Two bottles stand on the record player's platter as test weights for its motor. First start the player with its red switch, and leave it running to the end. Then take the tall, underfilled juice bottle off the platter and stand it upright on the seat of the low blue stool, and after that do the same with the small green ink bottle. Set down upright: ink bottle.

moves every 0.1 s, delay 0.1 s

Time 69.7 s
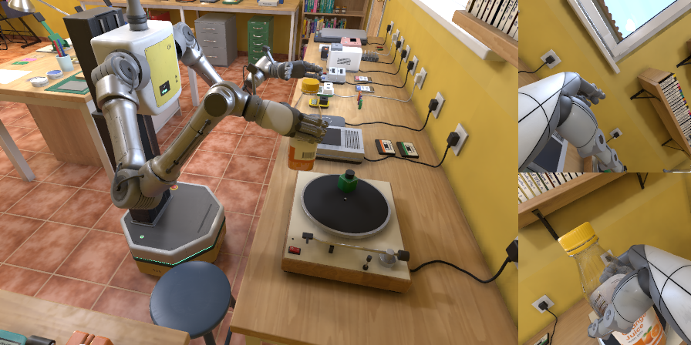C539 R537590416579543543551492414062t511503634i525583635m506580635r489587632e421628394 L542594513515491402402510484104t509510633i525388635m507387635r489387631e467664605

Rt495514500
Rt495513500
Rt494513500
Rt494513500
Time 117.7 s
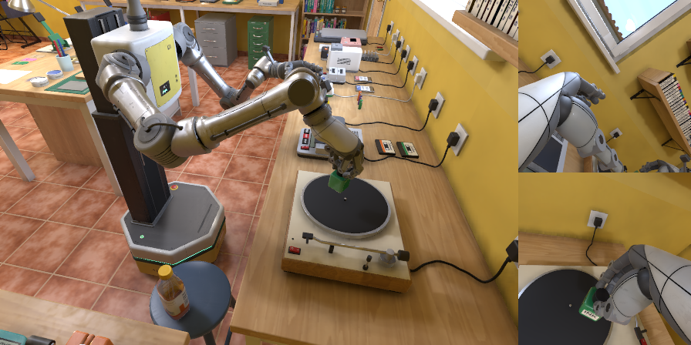C539 R554610394515598515571500430018t516533634i525567635m507567635r489547560e446591395 L542594513515491402402510484104t509510633i525388635m507387635r489387631e467664605

Rt499515495
Rt499515495
Rt499515495
Rt499515496m500490496
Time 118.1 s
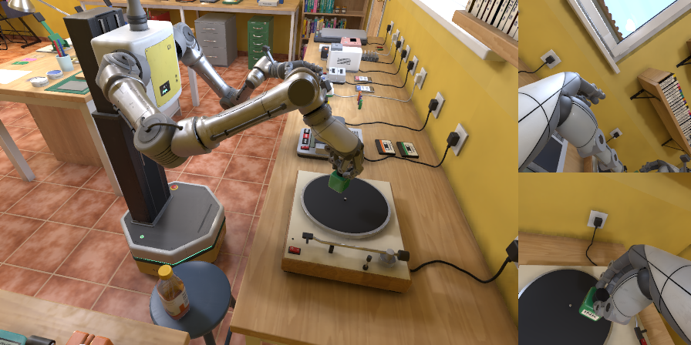C539 R554610394515598515571500430018t516533634i525567635m507567635r489547560e446591395 L542594513515491402402510484104t509510633i525388635m507387635r489387631e467664605

Rt499515496
Rt499515496
Rt499516495i499494498m499491496
Rt499516495
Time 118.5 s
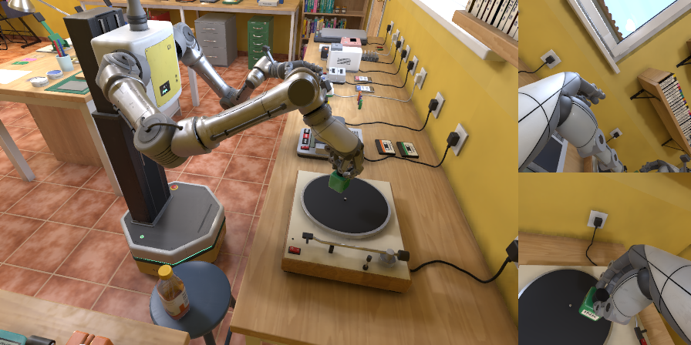C539 R554610394515598515571500430018t516532634i526567635m507567635r489547560e446591395 L542594513515491402402510484104t509510633i525388635m507387635r489387631e467664605

Rt499516495
Rt499516495
Rt499515495
Rt499515495
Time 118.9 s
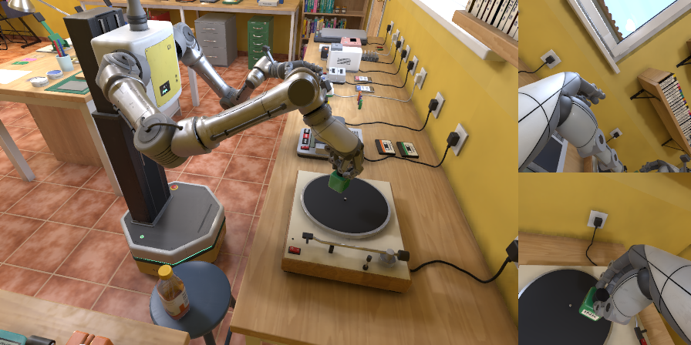C539 R554610394515598515571500430018t516533634i526567635m507567635r489547560e446591395 L542594513515491402402510484104t509510633i525388635m507387635r489387631e467664605

Rt499515496
Rt499515496
Rt499515496
Rt499516495
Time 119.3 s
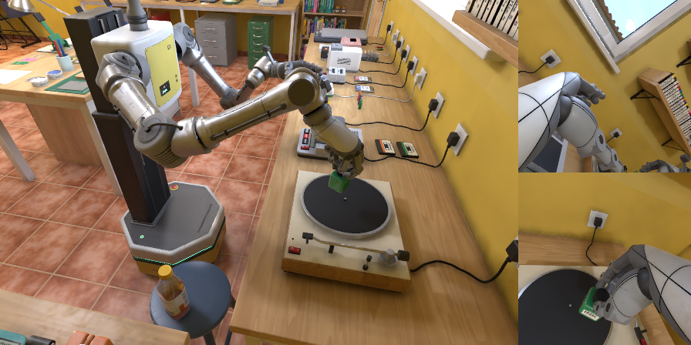C539 R554610394515598515571500430018t516532634i525567635m507567635r489547560e446591395 L542594513515491402402510484104t509510633i525388635m507387635r489387631e467664605

Rt499516495
Rt499516495
Rt499515496
Rt499515496
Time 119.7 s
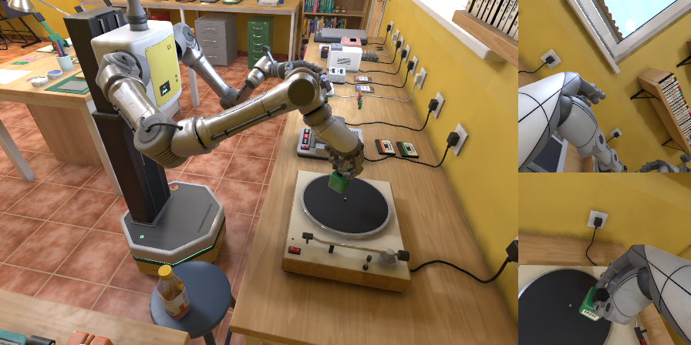C539 R554610394515598515571500430018t516532634i526567635m507567635r489547560e446591395 L542594513515491402402510484104t509510633i525388635m507387635r489387631e467664605

Rt499515496
Rt499516495
Rt499516495
Rt499516495
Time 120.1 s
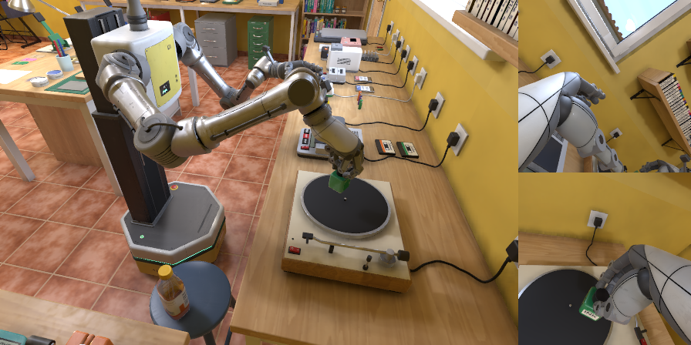C539 R554610394515598515571500430018t516532634i526567635m507567635r489547560e446591395 L542594513515491402402510484104t509510633i525388635m507387635r489387631e467664605

Rt499515496
Rt499515496m500490496
Rt498515496
Rt499516495
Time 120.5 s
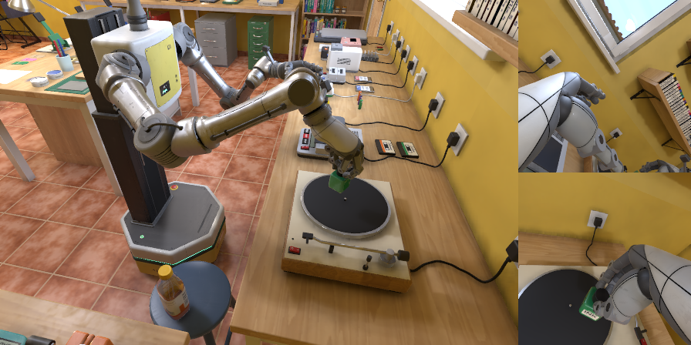C539 R554610394515598515571500430018t516532634i525567635m507567635r489547560e446591395 L542594513515491402402510484104t509510633i525388635m507387635r489387631e467664605

Rt499516495i499495499m499491496
R493499501500502500500t499516495
R484500501500505500500t498516495
R471501499499509500500t498515495i499494498
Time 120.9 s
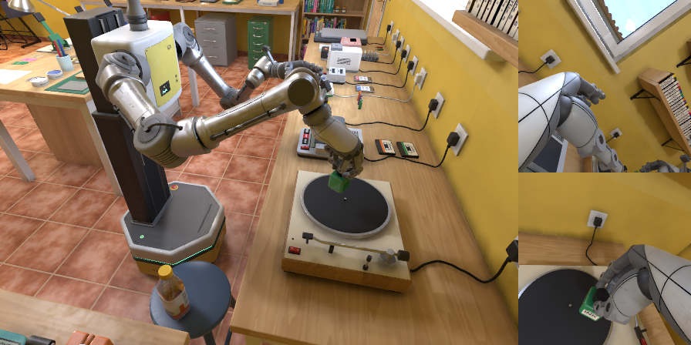C539 R552611394515598515569500428018t516533634i525567635m506567635r489547560e444591393 L542594513515491402402510484104t509510633i525388635m507387635r489387631e467664605

R460503498499512500500t498515495m500490496
R452504498499516501500t498515496
R447505498499518501500t498515496e469501485
R445505497499518501500t498516496e467502486
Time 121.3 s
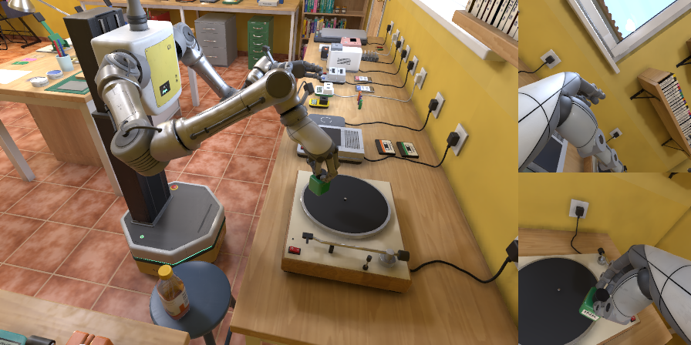C539 R535613393518598510554498416018t516532634i525567635m507567635r489547560e430591386 L542594513515491402402510484104t509510633i525388635m507387635r489387631e467664605

R444506497500518501500t498516495m500491496
R445506497500519502500t498516495
R446508497499519502500t498516495e470486490
R449510497499519502500t498516495e470477490
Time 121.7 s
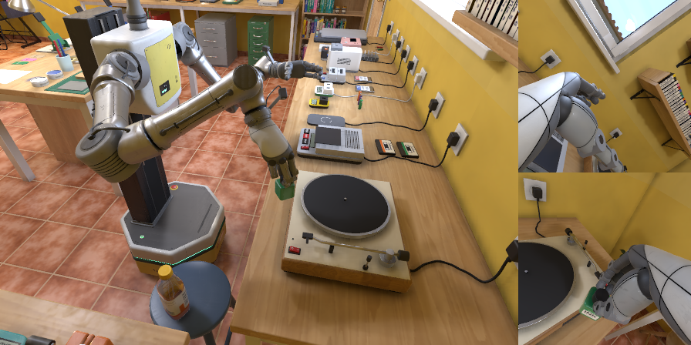C539 R512616391520598504530498404018t516532634i525567635m507567635r489547560e415588381 L542594513515491402402510484104t509510633i525388635m507387635r489387631e467664605

R451512496499519502500t498516495e473477492
R453514495500519502500t498516495e475481496
R455517495500519501500t498516495e478484497
R459523495499519501500t498516495e483493498
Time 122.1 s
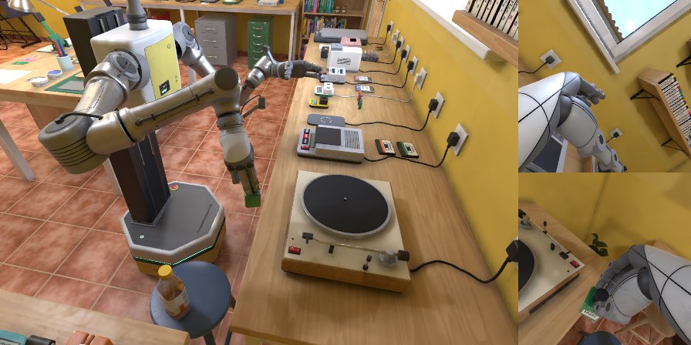C539 R490623389519598497499497400018t516532634i525567635m507567635r489547560e402579379 L542594513515491402402510484104t509510633i525388635m507387635r489387631e467664605

R463526496499519502500t498516495e490497499
R464533499499518502500t498516495e492500499
R465539503499517501500t498516495e497506500
R468543509500516501500t498516495e502512500
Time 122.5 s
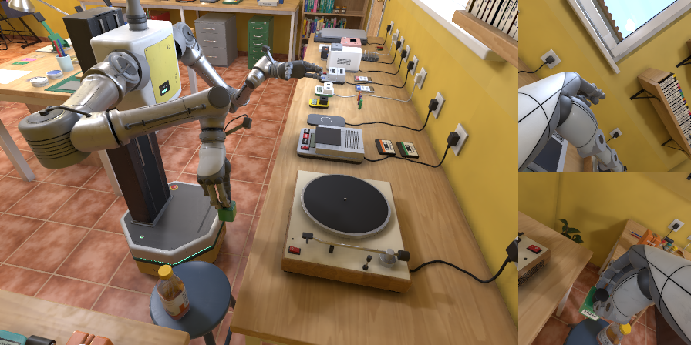C539 R477635388517598491476495403018t516532634i525567635m507567635r489547560e398579378 L542594513515491402402510484104t509510633i525388635m507387635r489387631e467664605

R471546513500513501500t498516495e505517499
R474546517500511501500t498516495e508519500
R476547520500509501500t498516495e512520501
R478547521499508501500t498516495e514525502
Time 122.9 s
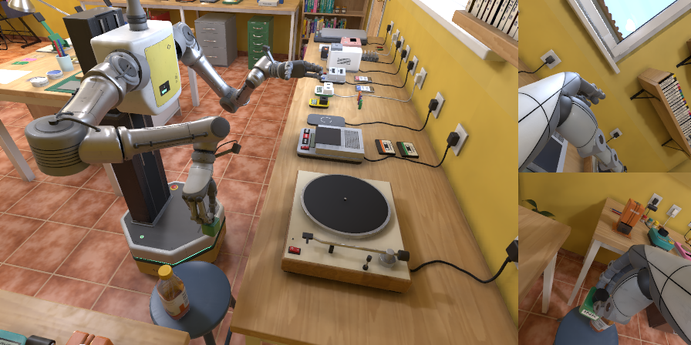C539 R464658394514598488457495410018t516532634i525567635m507567635r489547560e400586378 L542594513515491402402510484104t509510633i525388635m507387635r489387631e467664605

R480546522500507501500t498516495e516526504
R480547523500506501500t498516495i499495499e515528504
R481547523500506500500t498516495e517528506
R483546521500505500500t498516495e517527507
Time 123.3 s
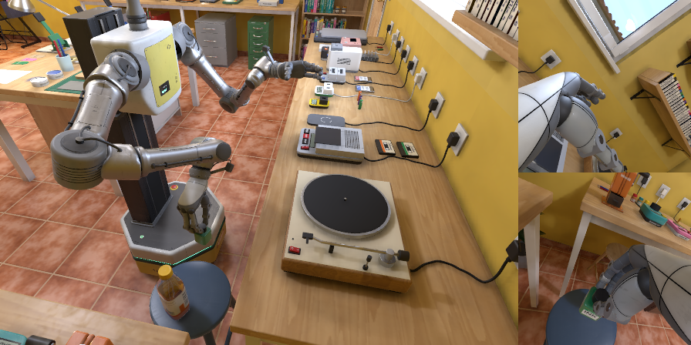C539 R456676402513598486450494414018t516532634i525567635m507567635r489547560e407597380 L542594513515491402402510484104t509510633i525388635m507387635r489387631e467664605

R485544518500505500500t498516495e517527509
R487539515500504501500t498516495e512526508
R489534511500503500500t498516495
R491532508500503500500t498516495
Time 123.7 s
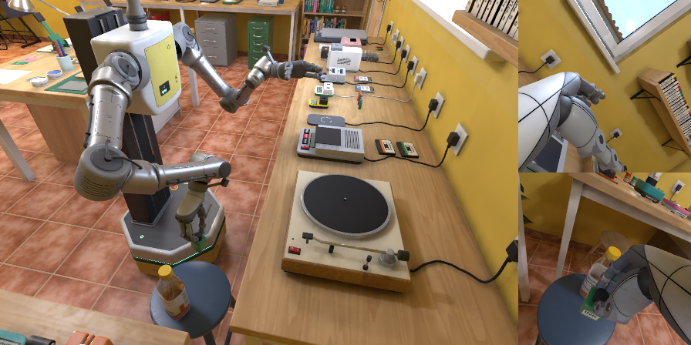C539 R450696409511598485444494417018t516532634i525567635m507567635r489547560e412608384 L542594513515491402402510484104t509510633i525388635m507387635r489387631e467663605

R493532505500503500500t498516495
R494532504t498516495
R495532503500502500500t498516495
R496532501t498516495
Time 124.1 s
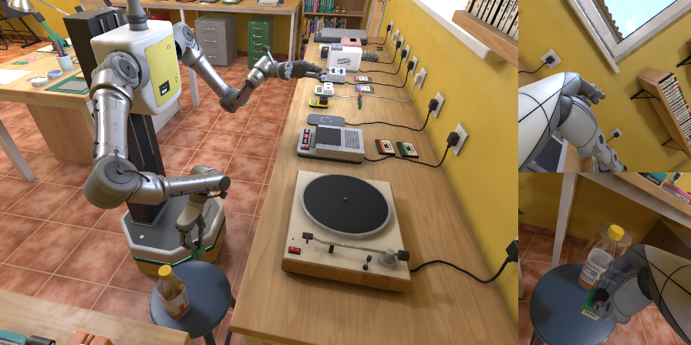C539 R448709411511598484441493419018t516532634i525567635m507567635r489547560e412618387 L542594513515491402402510484104t509510633i525388635m507387635r489387631e467663605

R497532500500501500500t498516495
R497532498500501500500t498516495
R497531497500502499500t498516495
R498527498t498516495
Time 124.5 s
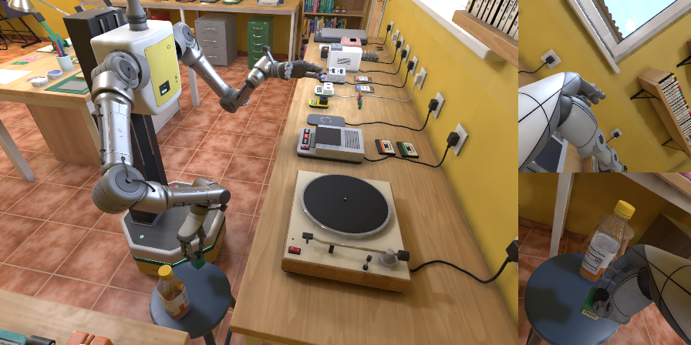C539 R447724410510598484440493421018t516532634i525567635m507567635r489547560e412626391 L542594513515491402402510484104t509510633i525388635m507387635r489387631e467663605

R499519499t498516495
R499509500t498516495
R499503501500500500500t498516495
Rt498516495
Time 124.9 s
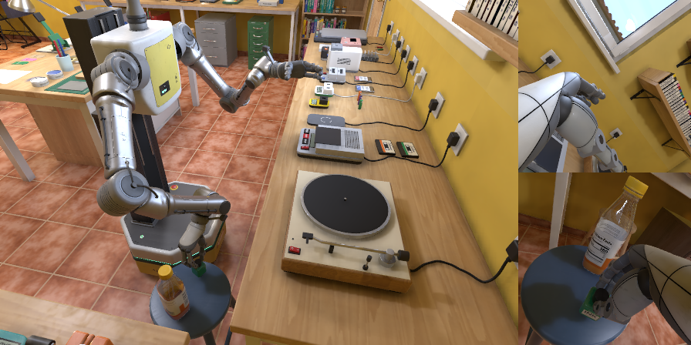C539 R446731409510598484439494421018t516532634i525567635m507567635r489547560e413630393 L542594513515491402402510484104t509510633i525388635m507387635r489387631e467663605

Rt498516495
Rt498516495
R499499500t498516495
R499502500t498516495
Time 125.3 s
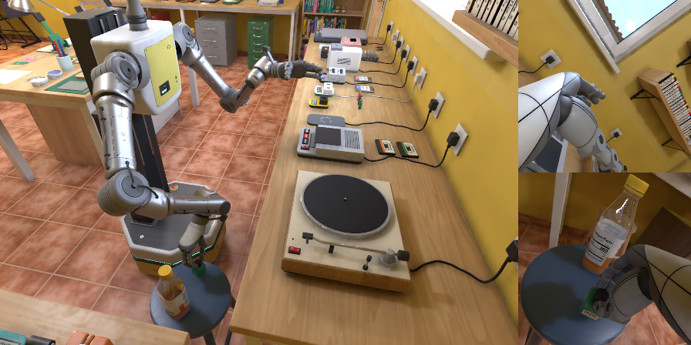C539 R446731409510598484439494421018t516532634i525567635m507567635r489547560e413630393 L542594513515491402402510484104t509510633i525388635m507387635r489387631e467664605

R499504501t498516495
R500504501t498516495
R500503501t498516495
R499503501t498516495
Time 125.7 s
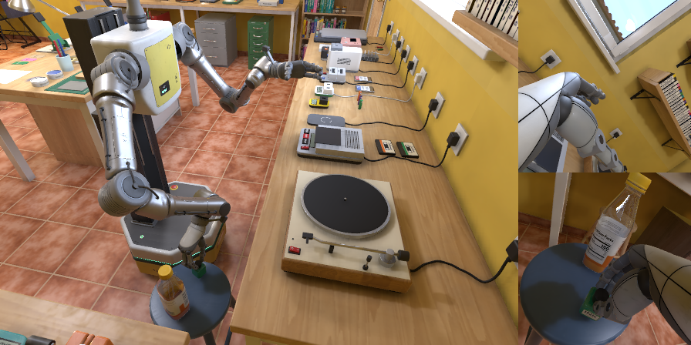C539 R446733409510598484439494421018t516532634i525567635m507567635r489547560e413631393 L542594513515491402402510484104t509510633i525388635m507387635r489387631e467664605

R499504501t498516495
R500504501t498516495
R500504501t498516495
R500504501t498516495
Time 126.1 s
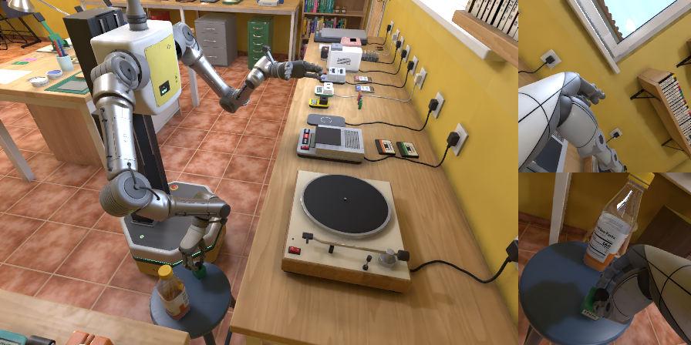C539 R446735409510598484439493421018t516532634i525567635m507567635r489547560e413632394 L542594513515491402402510484104t509510633i525388635m507387635r489387631e467664605

R499504500t498516495
R499498501t498515496i499494498
R500498501t498514496m499489496
Rt498514496
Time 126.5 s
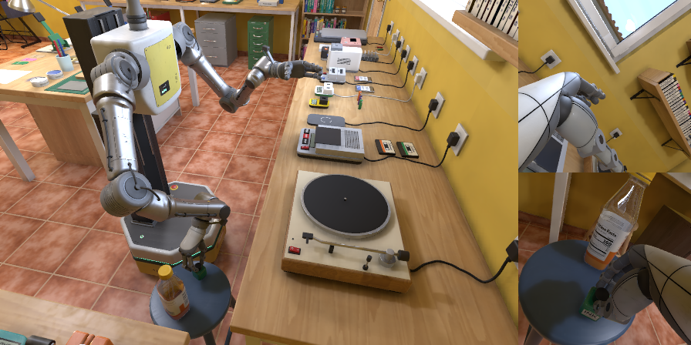C539 R446736410510598484439494421018t516533634i526568635m507567635r489547560e413633394 L542594513515491402402510484104t509510633i525388635m507387635r489387631e467664605

Rt498515495
Rt498515495
Rt498515495m500490495
Rt498515495
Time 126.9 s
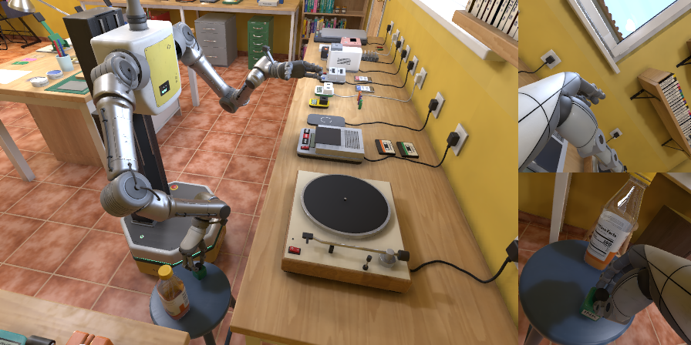C539 R446736409510598484439494421018t516533634i525567635m507567635r489547560e413633394 L542594513515491402402510484104t509510633i525388635m507387635r489387631e467664605

Rt498515495
Rt498515496
Rt498515496
Rt498516496
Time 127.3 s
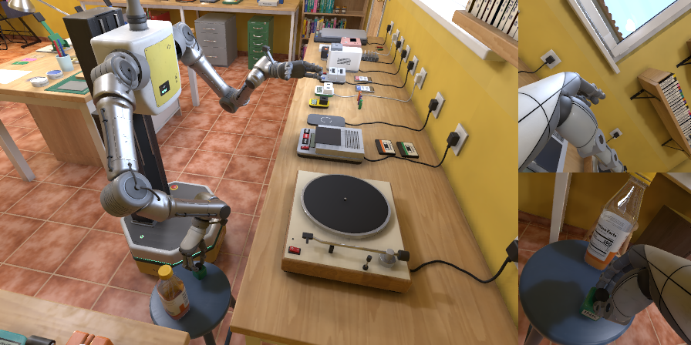C539 R446736409510598484439494421018t516532634i525567635m507567635r489547560e413633394 L542594513515491402402510484104t509510633i525388635m507387635r489387631e467664605

Rt498516495
Rt498516495
Rt498516495
Rt498515495
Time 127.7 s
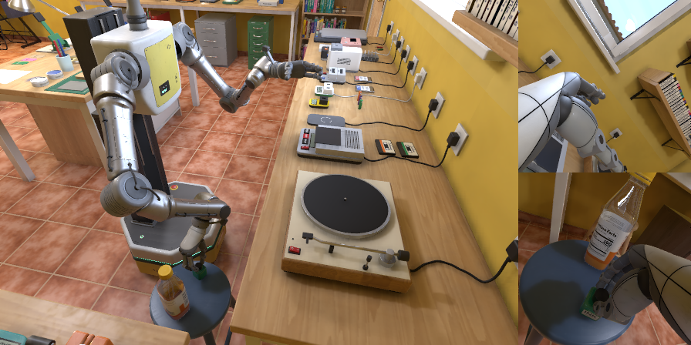C539 R446736409510598484439494421018t516532634i525567635m507567635r489547560e413633394 L542594513515491402402510484104t509510633i525388635m507387635r489387631e467664605

Rt498515495
Rt498515495
Rt498516496
Rt498516496
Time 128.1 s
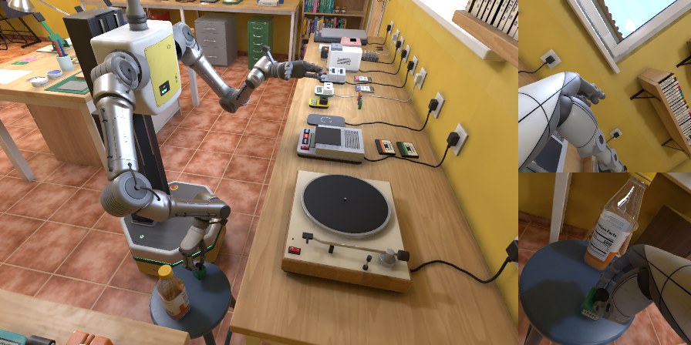C539 R446736409510598484439494421018t516532634i525567635m507567635r489547560e413633394 L542594513515491402402510484104t509510633i525388635m507387635r489387631e467664605

Rt498516496
Rt498516495
Rt498516495
Rt498516495
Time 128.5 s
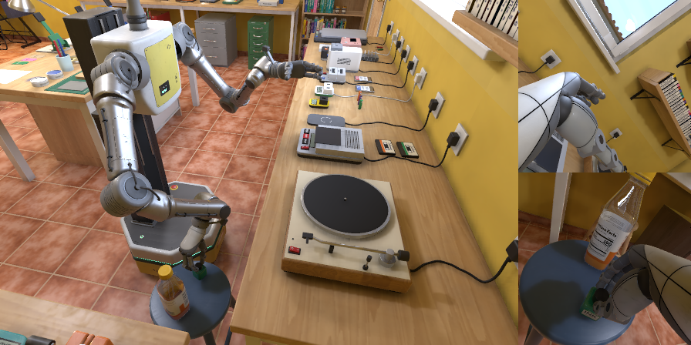C539 R446736409510598484439494421018t516532634i525567635m507567635r489547560e413633394 L542594513515491402402510484104t509510633i525388635m507387635r489387631e467664605

Rt498515495
Rt498515495
Rt498516495
Rt498514496i499495498m499491496
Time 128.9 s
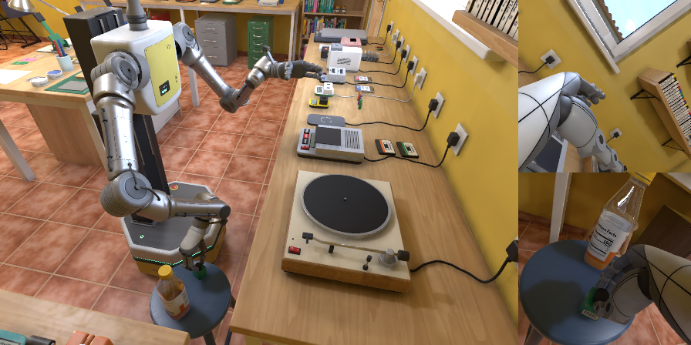C539 R446736409510598484439494421018t516532634i525567635m507567635r489547560e413633394 L542594513515491402402510484104t509510633i525388635m507387635r489387631e467664605

Rt499506499i500498500m500496499
R500500501t500499500i500501500m501500500
Rm500501500
R500499501t500499500i500501500
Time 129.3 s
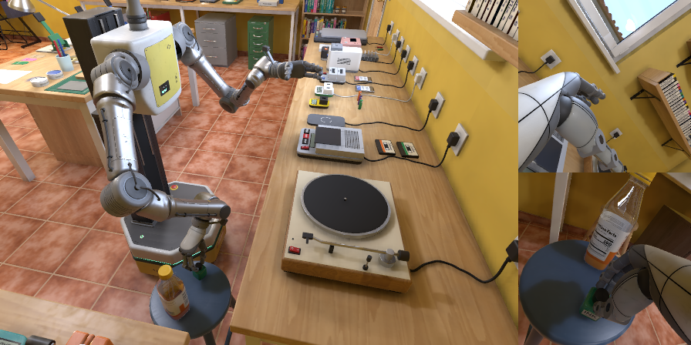C539 R446736409510598484439494421021t515531634i526569635m508568635r489547560e413633394 L542594513515491402402510484104t509510633i525388635m507387635r489387631e467664605

R500493500m500501500
R499485500t500498500i500502500m500502500
R500472502t499494500i500506500m500507500r500499502
R500461503t499491500i500510500m500510500r500498505
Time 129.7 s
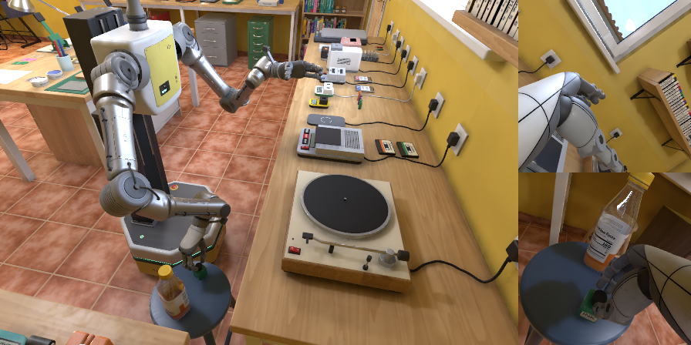C539 R446732409510598484439494421024t515530634i526570635m507570635r489547561e413629392 L542594513515491402402510484104t509510633i525388635m507387635r489387631e467664605

R502452505t498489500i500511500m500512500r500497507
R503447507t498489500i500511500m500511500r500498507
R503444509t498489500i500511500m499511500r500499505e509469490
R504444510t498489500i500511500m499511500r500500503e515464491
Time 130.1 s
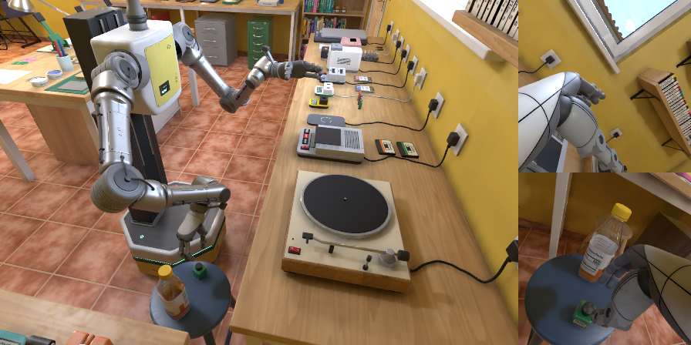C539 R447712412511598484439494421051t513516634i526584635m507584635r489543569e414617387 L542594513515491402402510484104t509510633i525388635m507387635r489387631e467664605

R504447510t499493500i500508500m500508500r500500502e520462494
R503453509e520461495
R502463507e518467498
R501474505e514476500
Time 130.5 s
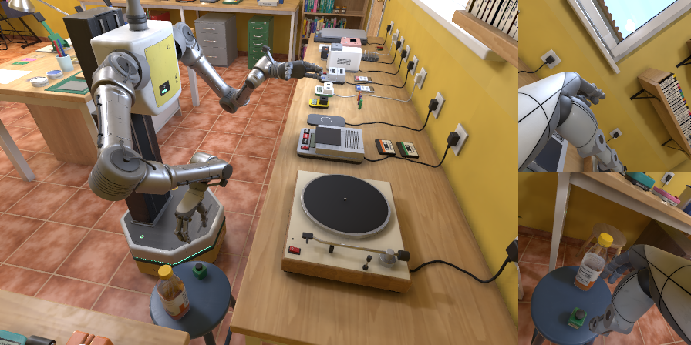C539 R449691415511598484439494421069t512508634i526593636m507594635r489543571e421601384 L542594513515491402402510484104t509510633i525388635m507387635r489387631e467664605

R501486503e510486501
R500494502e505495501
hold
hold
